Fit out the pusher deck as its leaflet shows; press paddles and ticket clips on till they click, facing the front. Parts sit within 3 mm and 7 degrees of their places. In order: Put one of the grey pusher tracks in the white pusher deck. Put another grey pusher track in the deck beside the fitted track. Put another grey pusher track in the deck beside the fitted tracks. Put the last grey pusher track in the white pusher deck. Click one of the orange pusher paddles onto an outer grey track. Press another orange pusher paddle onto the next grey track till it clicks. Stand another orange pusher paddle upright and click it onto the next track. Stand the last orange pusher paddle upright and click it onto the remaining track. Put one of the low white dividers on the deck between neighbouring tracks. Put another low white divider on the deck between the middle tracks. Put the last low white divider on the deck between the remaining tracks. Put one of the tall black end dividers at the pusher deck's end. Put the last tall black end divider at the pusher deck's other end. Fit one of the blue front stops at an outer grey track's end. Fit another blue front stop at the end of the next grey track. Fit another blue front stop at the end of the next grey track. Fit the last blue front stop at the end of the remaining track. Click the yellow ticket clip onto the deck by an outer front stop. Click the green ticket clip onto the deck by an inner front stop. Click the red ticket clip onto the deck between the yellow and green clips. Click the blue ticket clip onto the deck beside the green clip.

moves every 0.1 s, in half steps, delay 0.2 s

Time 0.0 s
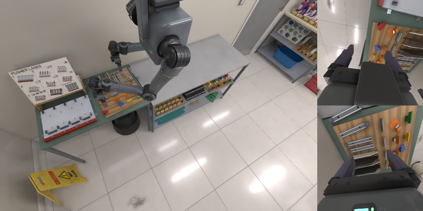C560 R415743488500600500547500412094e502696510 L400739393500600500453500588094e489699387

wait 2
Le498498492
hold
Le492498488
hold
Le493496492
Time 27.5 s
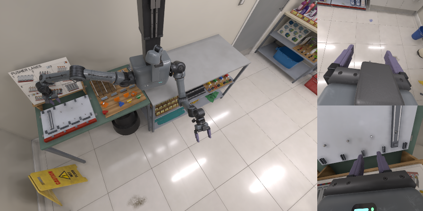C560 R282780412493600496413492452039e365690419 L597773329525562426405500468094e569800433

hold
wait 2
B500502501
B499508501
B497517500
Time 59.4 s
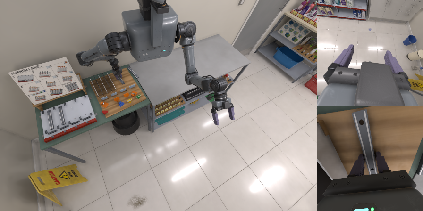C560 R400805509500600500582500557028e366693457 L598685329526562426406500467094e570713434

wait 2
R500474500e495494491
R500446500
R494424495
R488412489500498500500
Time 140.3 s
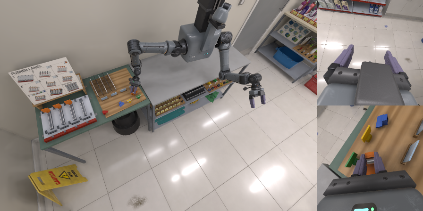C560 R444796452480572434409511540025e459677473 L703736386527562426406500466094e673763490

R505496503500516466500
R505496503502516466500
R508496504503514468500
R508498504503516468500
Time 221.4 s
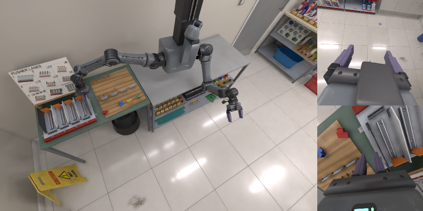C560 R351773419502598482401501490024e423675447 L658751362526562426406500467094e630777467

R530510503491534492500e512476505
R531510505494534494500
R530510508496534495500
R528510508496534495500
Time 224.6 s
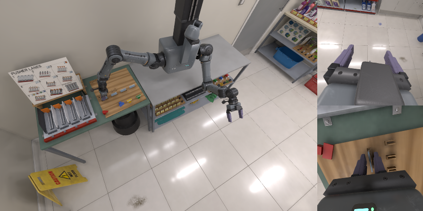C560 R373800437479597488449499586024e428668443 L658751362526562426406500467094e630778467

hold
hold
hold
hold
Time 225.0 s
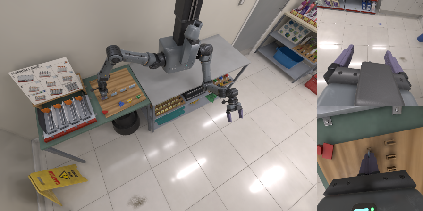C560 R373800437479597488449500586003e428668443 L658751362526562426406500467094e630778467

hold
R500476500
R499450496
R491434484
R480428469500502500500
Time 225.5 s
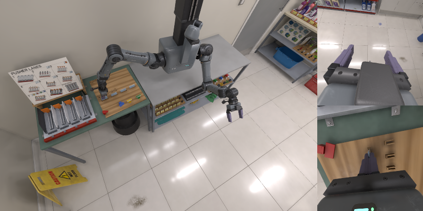C560 R373794436479597488449500586003e431664443 L658751362526562426406500467094e630777467

R465430448
R456440432500502500500
R450452421500502500500
R449460417500504500500
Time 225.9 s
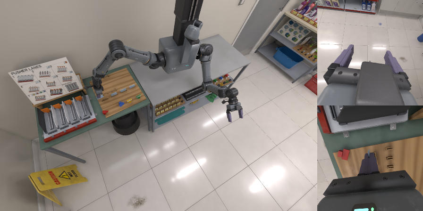C560 R366779426479597488450500586003e436658443 L658751362526562426406500467094e630778467

R449468415
R447472416500502500500
R448478422
R453484429499502503500
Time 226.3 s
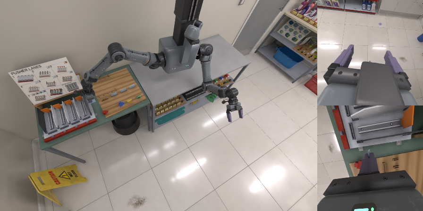C560 R354772407479597489452500588003e433664440 L658751362526562426406500467094e630778467

R463492440499502503500
R474498456498502501500
R485500478
R494500494
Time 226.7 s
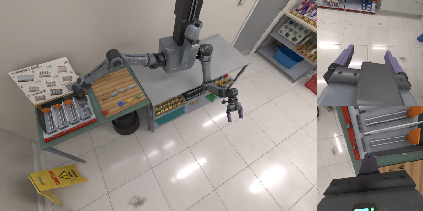C560 R346769393479597489453500588003e429674436 L658750362526562426406500467094e630777467

hold
hold
B500499500
B501493500
B503483500
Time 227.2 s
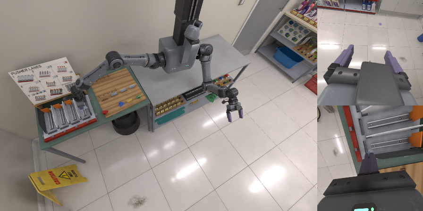C560 R345769393478597488453500588003e428675436 L658750362526562426406500467094e630778467

B504472500
B505461499
B507452499
B508445499
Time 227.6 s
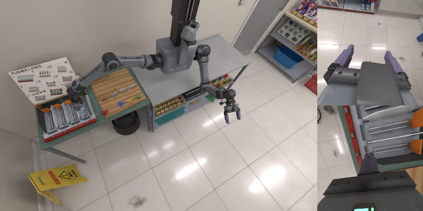C560 R335770387478597488453500588003e418675431 L648750356526562426406500467094e619778461

B509441499
B509438499
B509438500
B509440500
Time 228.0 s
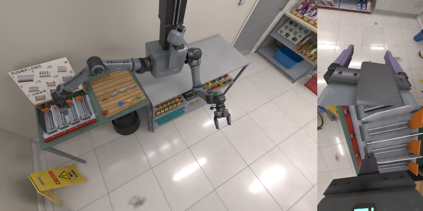C560 R311769376478597488453500589003e394675419 L624750343526562426406500467094e596778448

B509445499
B508451499
B506461499
hold
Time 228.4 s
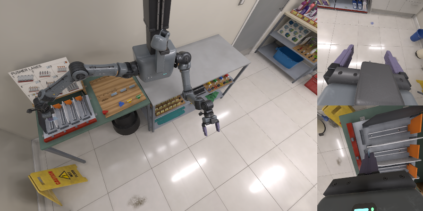C560 R288769364478597489454500589003e371675407 L601751331526562426406500467094e573778436

hold
hold
hold
hold
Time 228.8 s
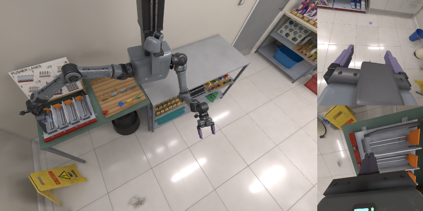C560 R285771363479597489454500589003e367675405 L598750330526562426406501467094e569777434

hold
hold
hold
hold
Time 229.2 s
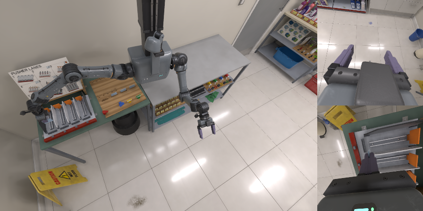C560 R284769362478597489454500589003e367675405 L597751329526562426405500467094e569778434

hold
hold
hold
R490504480
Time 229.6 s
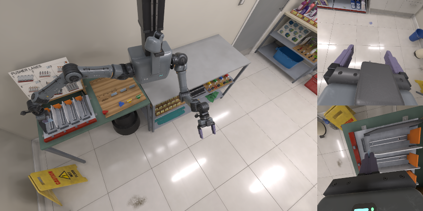C560 R284769362478597489454500589003e367675405 L597751329526562426405500467094e569778434

R479512460
R476532451
R478552450
R485566467
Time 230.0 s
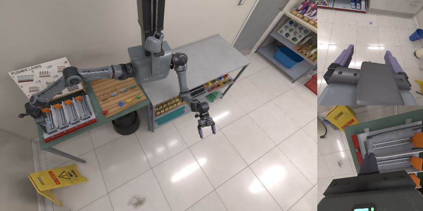C560 R280773355479597489454500589003e365684402 L597751329526562426405500467094e569778434

R493572485
R497564497
R497548499
R499524498
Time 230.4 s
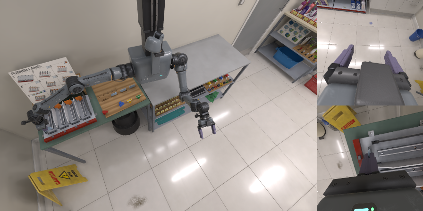C560 R278788350478597489454500589003e362700399 L597751329526562426406500467094e569777434

hold
hold
R500500500
R500502500
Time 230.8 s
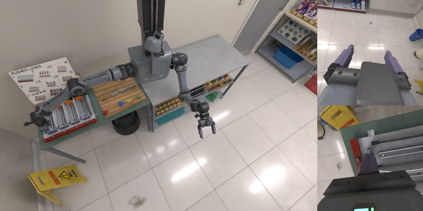C560 R278791350478597489454500589003e362702399 L597751329526562426405500467094e569778434

R502512499
R504520499502500499500
R504522499
R502520499
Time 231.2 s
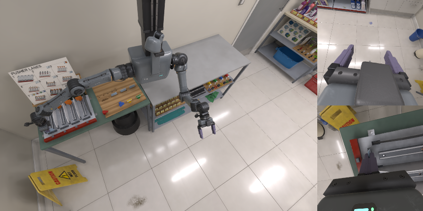C560 R278793350478597489454500589003e362704399 L597751329526562426405500467094e569778434

R500516500
R498514501
hold
hold
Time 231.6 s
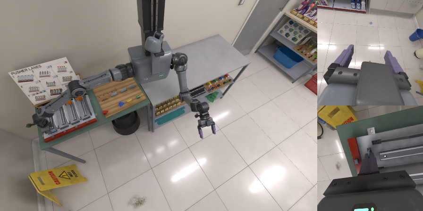C560 R279797350479597489454499589003e362708399 L597751329526562426405500467094e569778434

hold
R500502500500500500521
hold
hold
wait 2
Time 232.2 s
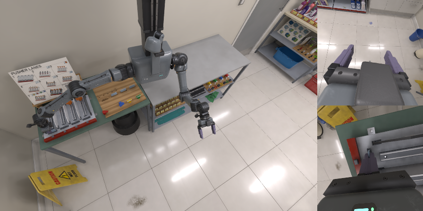C560 R279797350479597489454500589014e362708399 L597751329526562426405500467094e569778434

hold
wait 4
R502500499
hold
hold
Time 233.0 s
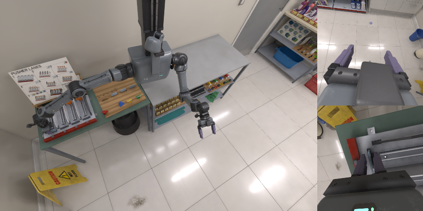C560 R279797350479597489454499589024e362708399 L597751329526562426405500467094e569778434

hold
R500498500 L500498500
R500492500e498490501 L500492500e500492500
R500482500e500480500 L500482500e500480500
R500472500e500472500 L500472500e500470500
